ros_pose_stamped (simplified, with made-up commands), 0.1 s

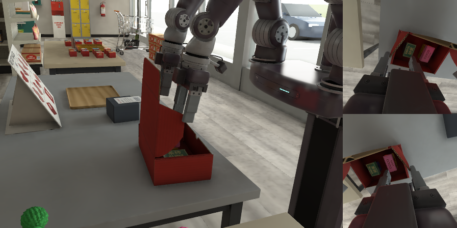R 481 -105 203, 18 0 -98, -11 -99 -2, 56. L 481 118 201, 17 0 -98, 10 -99 2, 56. Base. Camera 716 832 472, -26 -90 -34, -96 26 4
right_pose: {position: {x: 0.4809, y: -0.1049, z: 0.2031}, orientation: {x: -0.995, y: 0.054, z: -0.089, w: 0.005}}
right_gripper: {position: 0.0565}
left_pose: {position: {x: 0.4813, y: 0.1180, z: 0.2011}, orientation: {x: 0.995, y: 0.052, z: 0.087, w: 0.007}}
left_gripper: {position: 0.0560}
base: {forward: 0.0000, left: 0.0000, turn_left: 0.000}

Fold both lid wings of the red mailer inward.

right_pose: {position: {x: 0.4791, y: -0.1147, z: 0.2320}, orientation: {x: -0.993, y: 0.075, z: -0.083, w: 0.029}}
right_gripper: {position: 0.0564}
left_pose: {position: {x: 0.4805, y: 0.1276, z: 0.2308}, orientation: {x: 0.994, y: 0.074, z: 0.080, w: 0.031}}
left_gripper: {position: 0.0559}
base: {forward: 0.0000, left: -0.0002, turn_left: 0.000}
